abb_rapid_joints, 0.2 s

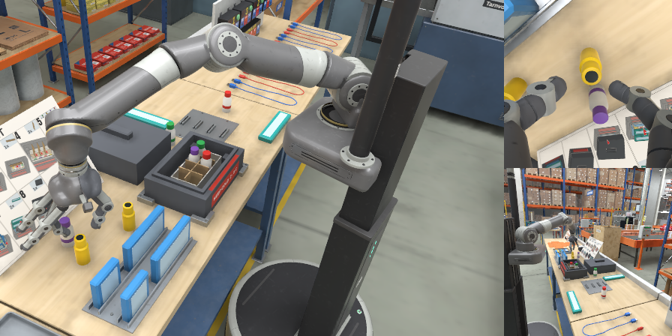R joints -47 69 37 51 -60 79 -10, 407 661 127, 1 3 -100, 42 91 3, 48, tips 0 -37 176, 30 124 157, 0 34 178, -30 124 157. Torso joints 904. Base. Camera -308 1118 965, 39 -69 -61, -81 -57 12
MoveAbsJ [-47.1,69.3,37.0,51.1,-60.2,79.4,-10.3], vmax, fine, tool0;
g_MoveTo 47.9;
Set_thumb [0.0,-36.8,175.8];
Set_index [30.3,124.5,157.2];
Set_middle [0.0,34.4,177.6];
Set_ring [-30.3,124.4,157.0];
Set_torso [904.2];
Set_base [0.0,0.0,0.0];

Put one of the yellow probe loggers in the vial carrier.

MoveAbsJ [-47.7,70.4,36.8,49.5,-60.3,79.0,-10.5], vmax, fine, tool0;
g_MoveTo 48.2;
Set_thumb [0.0,-37.3,175.7];
Set_index [30.3,124.5,157.5];
Set_middle [0.0,34.0,177.5];
Set_ring [-30.3,124.0,157.5];
